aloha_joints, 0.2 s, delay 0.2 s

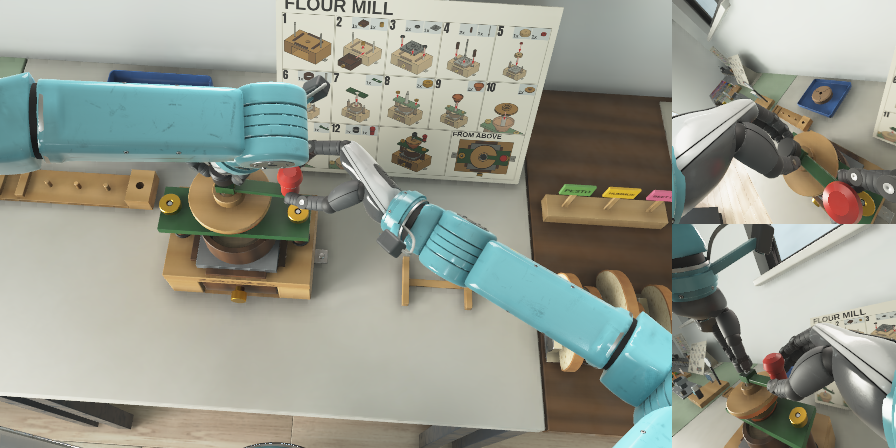R joints 59 54 -77 112 35 -5 96, 478 -58 255, -1 91 -41, 97 11 22, 23, tips 15 26 125, 24 67 125, 7 62 126. L joints 110 -1 -107 82 87 -104 147, 480 31 270, 5 -4 -100, -37 -93 2, 25, tips 14 -26 124, 23 -65 125, 7 -66 125. Torso joints 408. Base. Camera 119 -123 918, 42 1 -91, 6 -100 2
[1.919, -0.019, -1.876, 1.424, 1.520, -1.818, 2.567, 0.26, 0.014, -0.026, 0.124, 0.023, -0.065, 0.125, 0.007, -0.066, 0.125, 1.037, 0.947, -1.345, 1.955, 0.616, -0.092, 1.671, 0.24, 0.015, 0.026, 0.125, 0.024, 0.067, 0.125, 0.007, 0.062, 0.126, 0.408, 0.000, 0.000, 0.000]

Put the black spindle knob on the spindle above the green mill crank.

[1.922, -0.014, -1.872, 1.444, 1.524, -1.823, 2.583, 0.10, 0.015, -0.040, 0.121, 0.022, -0.058, 0.123, 0.007, -0.059, 0.123, 1.035, 0.947, -1.343, 1.955, 0.615, -0.092, 1.671, 0.22, 0.015, 0.028, 0.125, 0.024, 0.067, 0.125, 0.007, 0.061, 0.125, 0.408, 0.000, 0.000, 0.000]
